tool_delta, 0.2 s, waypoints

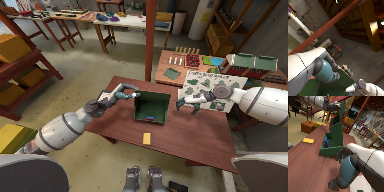R 298 622 323, -8 99 -15, -91 -1 43, 79, tips 21 8 153, 30 107 155, 5 107 154. L -36 434 341, 99 2 -10, -10 16 -98, 0, tips 21 -47 153, 29 -65 154, 6 -64 154. Base. Head 0 54. Camera 745, 0 81 59, 100 0 0

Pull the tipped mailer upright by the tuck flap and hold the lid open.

R500500500500500500499t500500500i500500500m500500500 L489469499501499488501t504465484i499523489m500512493 B500500500
